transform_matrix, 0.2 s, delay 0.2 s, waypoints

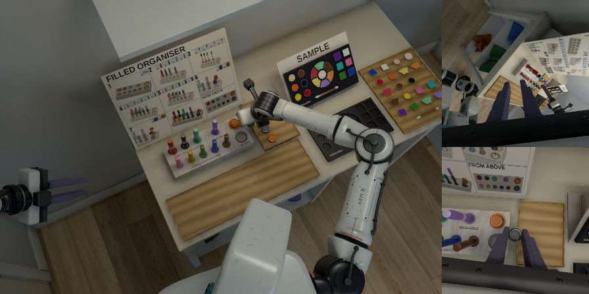R 602 -251 86, 31 1 -95, 5 -100 0, 28. L 478 291 261, 21 -62 -76, 80 -34 50, 23. Base. Camera 67 22 1284, 36 -11 -92, -31 -95 -1
right matrix: 0.949 0.053 0.312 0.602 0.052 -0.999 0.012 -0.251 0.312 0.005 -0.950 0.086; gripper: 0.028
left matrix: 0.567 0.797 0.208 0.478 0.707 -0.341 -0.619 0.291 -0.423 0.498 -0.757 0.261; gripper: 0.023
base: 0.000 0.000 0.000

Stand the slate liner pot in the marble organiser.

right matrix: 0.941 0.140 0.308 0.572 0.132 -0.990 0.046 -0.209 0.312 -0.003 -0.950 0.076; gripper: 0.000
left matrix: 0.567 0.797 0.209 0.478 0.708 -0.341 -0.619 0.291 -0.422 0.498 -0.757 0.261
